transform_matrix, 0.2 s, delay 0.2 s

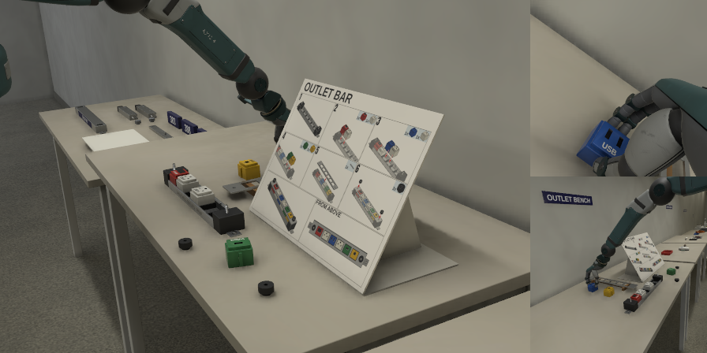R 782 132 886, 1 14 -99, 100 -3 0, 37, tips 15 20 124, 24 72 126, 6 72 126. Base. Camera 121 -1211 1343, 38 87 -32, 91 -42 -6
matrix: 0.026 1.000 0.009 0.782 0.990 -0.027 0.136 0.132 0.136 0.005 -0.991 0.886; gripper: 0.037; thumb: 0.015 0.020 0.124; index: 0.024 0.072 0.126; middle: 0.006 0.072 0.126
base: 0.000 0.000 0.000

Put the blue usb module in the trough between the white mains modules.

matrix: -0.208 0.978 0.005 0.781 0.978 0.208 -0.035 0.133 -0.036 -0.002 -0.999 0.886; gripper: 0.022; thumb: 0.016 0.025 0.124; index: 0.024 0.068 0.125; middle: 0.006 0.070 0.125
